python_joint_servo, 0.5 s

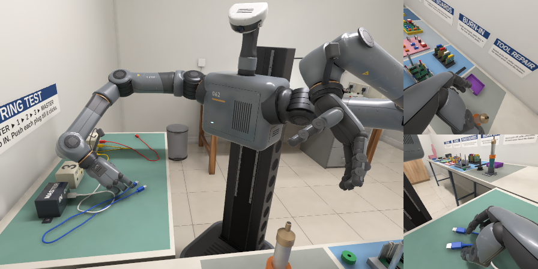R joints 74 66 -101 78 -36 78 115, 445 -199 33, -62 -8 -78, 6 99 -15, 16, tips 16 24 124, 26 69 125, 6 44 75, -13 41 67. L joints -44 86 79 135 -103 100 -29, 391 374 321, 78 -12 -62, 18 -90 40, 96, tips 17 13 122, 29 -106 123, 6 -107 125, -18 -107 121. Torso joints 542. Base. Camera 828 447 506, -72 -59 -36, -65 76 5
right.servo_j([1.283, 1.156, -1.759, 1.370, -0.629, 1.354, 2.004])
right.gripper.move(0.016)
right.move_thumb(0.016, 0.024, 0.124)
right.move_index(0.026, 0.069, 0.125)
right.move_middle(0.006, 0.044, 0.075)
right.move_ring(-0.013, 0.041, 0.067)
left.servo_j([-0.775, 1.499, 1.384, 2.352, -1.793, 1.744, -0.513])
left.gripper.move(0.096)
left.move_thumb(0.017, 0.013, 0.122)
left.move_index(0.029, -0.106, 0.123)
left.move_middle(0.006, -0.107, 0.125)
left.move_ring(-0.018, -0.107, 0.121)
torso.move(0.542)
base.move(0.000, 0.000, 0.000)

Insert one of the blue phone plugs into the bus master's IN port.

right.servo_j([1.267, 1.190, -1.761, 1.419, -0.642, 1.330, 1.999])
right.gripper.move(0.009)
right.move_thumb(0.016, 0.029, 0.124)
right.move_index(0.025, 0.064, 0.125)
right.move_middle(0.006, 0.044, 0.074)
right.move_ring(-0.013, 0.041, 0.066)
left.servo_j([-0.775, 1.499, 1.384, 2.353, -1.793, 1.745, -0.513])
